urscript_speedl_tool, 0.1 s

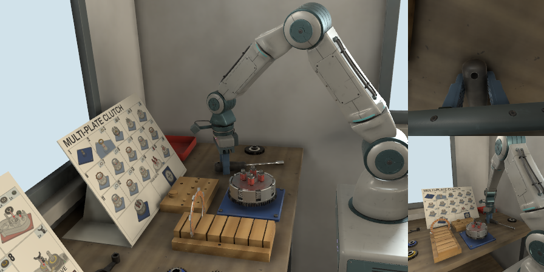R 36 568 1205, 1 100 0, -15 0 99, 32. Base. Camera 1402, -2 35 94, 100 6 0

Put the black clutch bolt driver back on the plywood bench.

speedl(in_tool([0.000, 0.000, 0.000, 0.00, 0.00, 0.00]), a=5)
rq_move(187)
set_base([0.000, 0.000, 0.00])
